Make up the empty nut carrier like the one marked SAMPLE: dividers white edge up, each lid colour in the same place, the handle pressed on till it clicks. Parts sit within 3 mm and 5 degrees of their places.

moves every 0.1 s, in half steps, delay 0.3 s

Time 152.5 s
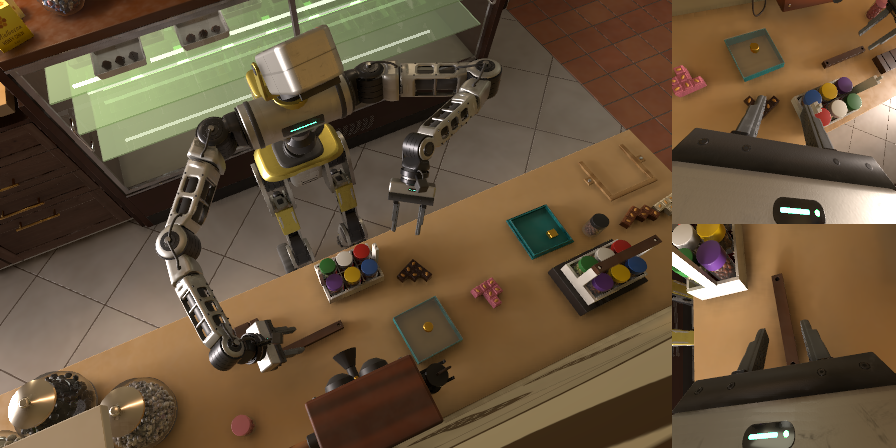C562 R455776308559576528543500410046e387729355 L526748369486571431402500520050e581711462

R505510503
R513522507
R522538511
R528546514
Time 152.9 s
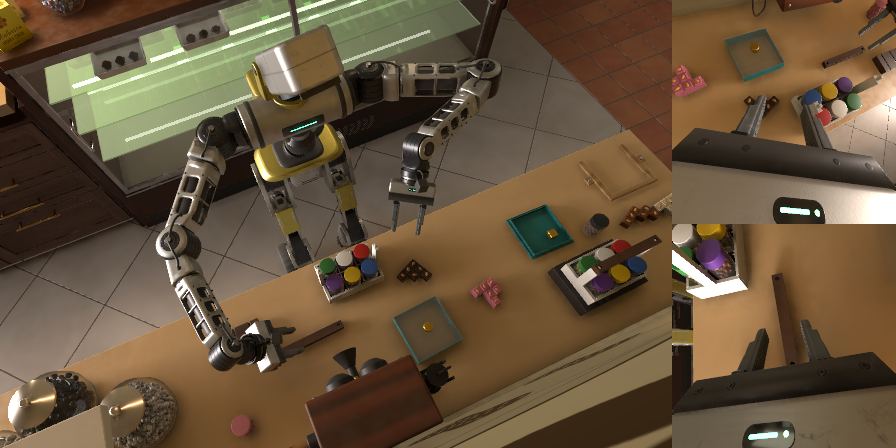C562 R455777308559576528543500410046e387729355 L526748369486571431402500520050e581711462

R528544514
R522536511
R517526508
R511518504
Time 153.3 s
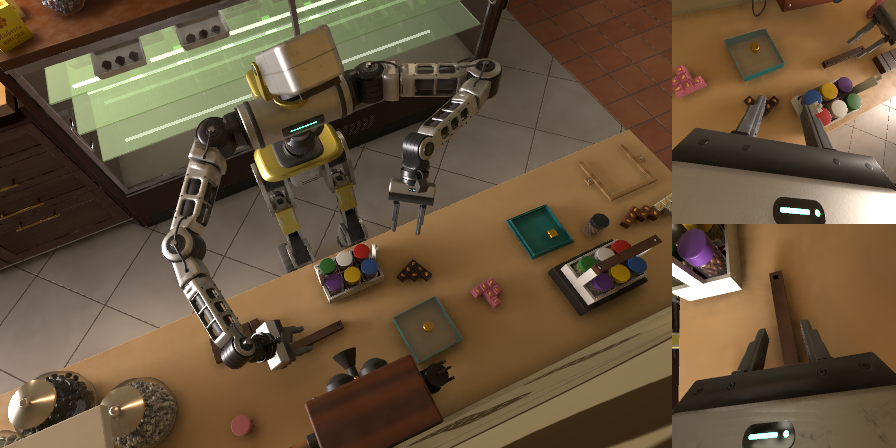C562 R460785311559576528543500410046e389733355 L526748369486571431402500520050e581711462

R505510503
hold
hold
R500500500500500500464
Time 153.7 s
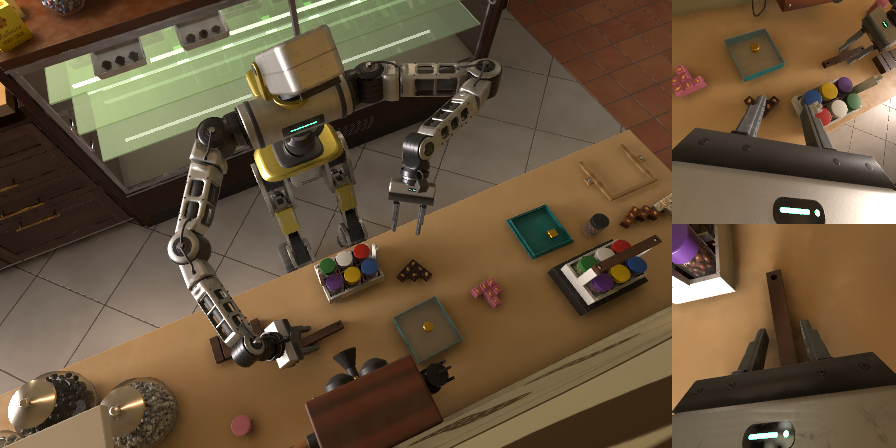C562 R464790312559576528543500410046e391736356 L526748369486571431402500520050e581711462

hold
hold
hold
hold
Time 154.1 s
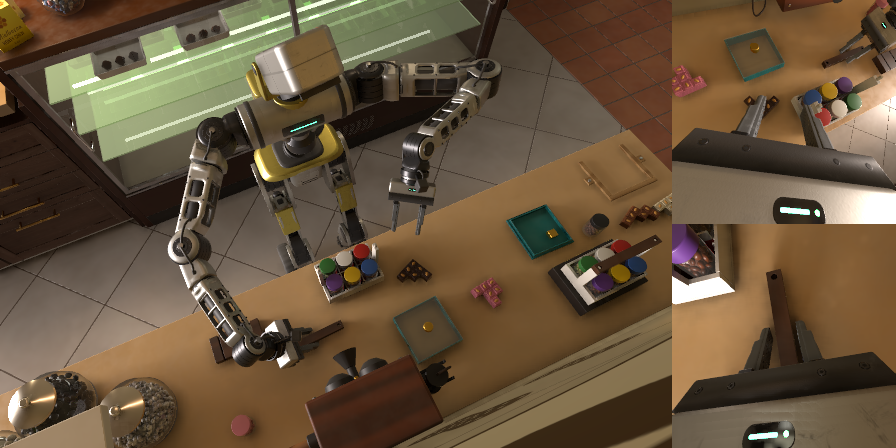C562 R464790312559576528543500410022e391736356 L526748369486571431402500520050e581711462

hold
R500484500
R501466504
R507440516
R514420530500502500500
R521412543e465456501
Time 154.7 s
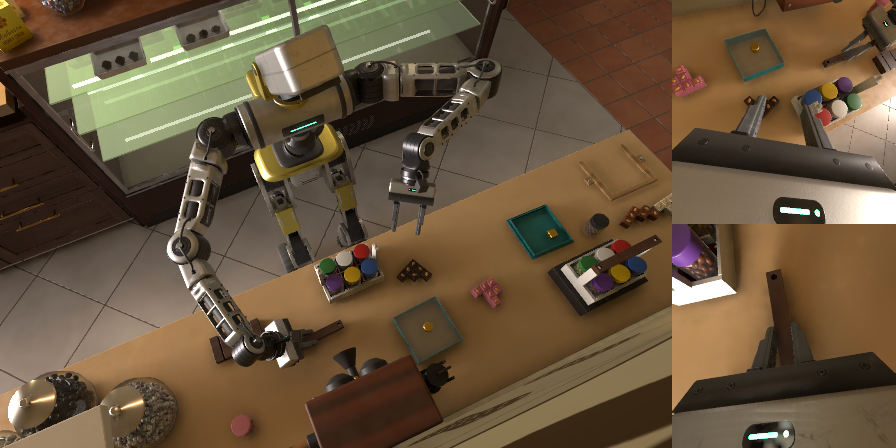C562 R464788313559576528543500410021e391736356 L526748369486571431402500520050e581711462

R527416557
R530426568502500498500
R535436575502502498500
R538442580
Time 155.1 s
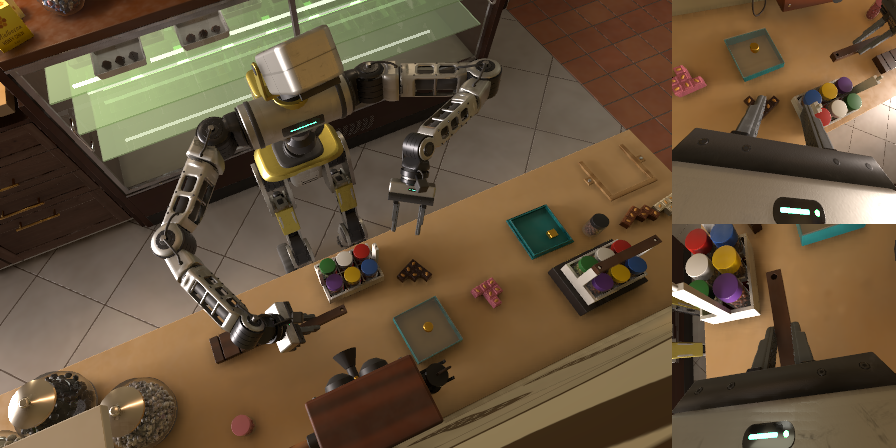C562 R468771320559576527542499409021e385728356 L526748369486571431402500520050e581711462

R540446582
R541452587500500500500
R541460587500502500500
R541478587
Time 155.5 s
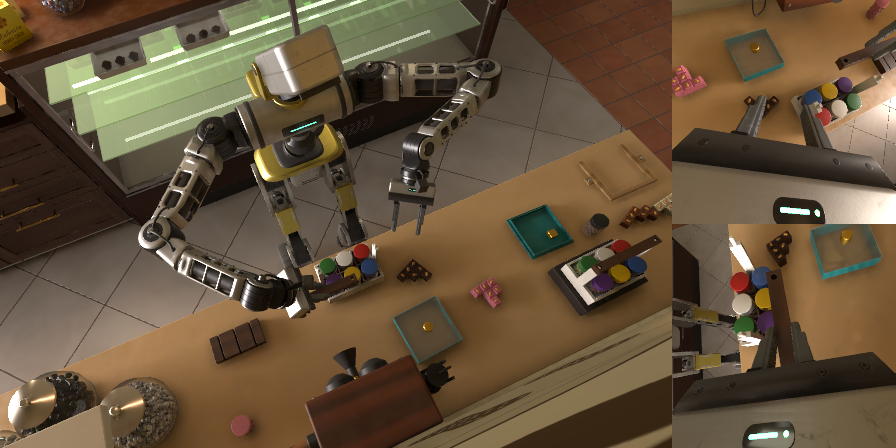C562 R475757337560576527541500409021e380722357 L526748369486571431402500520050e581711462

R538494582
R528508561
R517514536500502500500
R507510516
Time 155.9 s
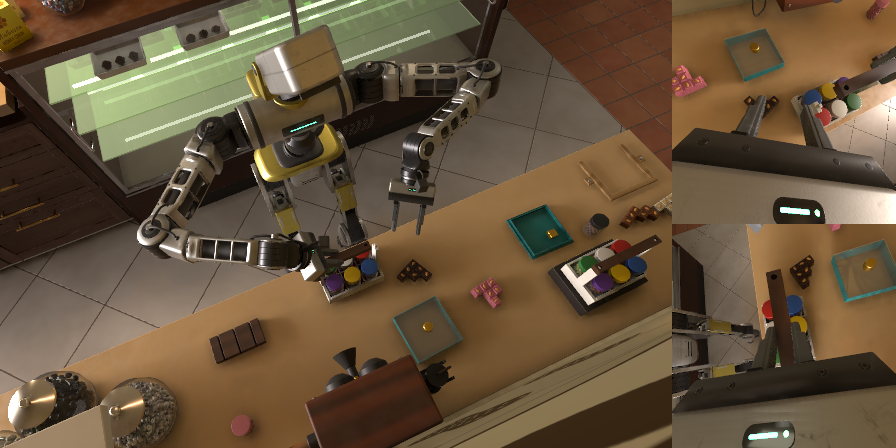C562 R484750356560576526541500409021e381718356 L526748369486571431402500520050e581711462

hold
R500500500
hold
hold
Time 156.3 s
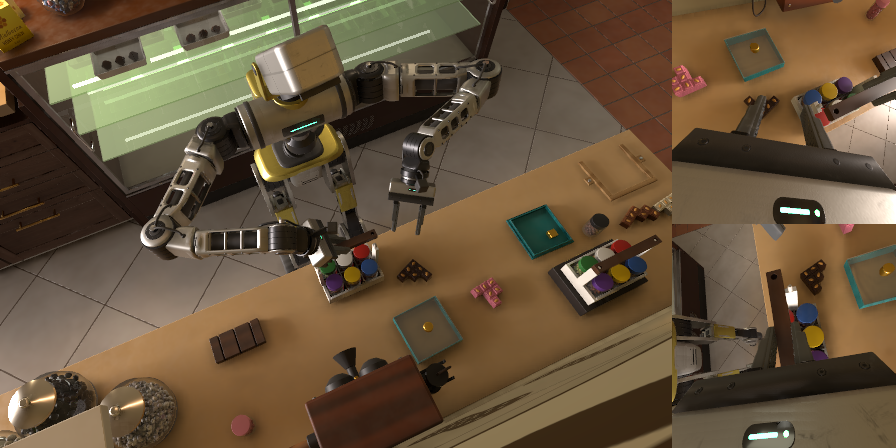C562 R488752363560576526540500408021e383718355 L526748369486571431402500520050e581711462

R504502491
R508504483
R509508479
R508510483
R506512489
R504512493
